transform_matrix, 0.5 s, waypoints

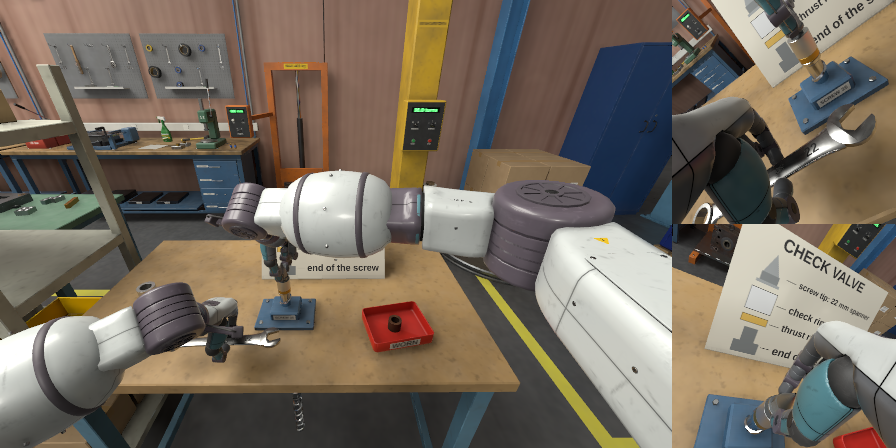R 745 232 162, -1 2 -100, 97 -22 -1, 8, tips 20 38 153, 24 78 154, 9 56 78. L 593 327 52, 1 6 -100, -98 -20 -2, 7, tips 25 -39 133, 26 -77 135, 9 -55 79. Base. Camera 215 14 592, 88 13 -47, 14 -99 0
right matrix: 0.223 0.975 -0.005 0.745 0.975 -0.223 0.018 0.232 0.016 -0.009 -1.000 0.162; gripper: 0.008; thumb: 0.020 0.038 0.153; index: 0.024 0.078 0.154; middle: 0.009 0.056 0.078
left matrix: 0.205 -0.979 0.013 0.593 -0.977 -0.204 0.058 0.327 -0.054 -0.024 -0.998 0.052; gripper: 0.007; thumb: 0.025 -0.039 0.133; index: 0.026 -0.077 0.135; middle: 0.009 -0.055 0.079
base: 0.000 0.000 0.000

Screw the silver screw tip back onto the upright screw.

right matrix: 0.273 0.962 -0.003 0.745 0.962 -0.273 0.001 0.233 0.001 -0.003 -1.000 0.161; gripper: 0.014; thumb: 0.022 0.034 0.153; index: 0.023 0.082 0.154; middle: 0.008 0.055 0.079
left matrix: 0.205 -0.979 0.013 0.592 -0.977 -0.204 0.056 0.327 -0.053 -0.024 -0.998 0.052; gripper: 0.000; thumb: 0.026 -0.048 0.130; index: 0.028 -0.067 0.130
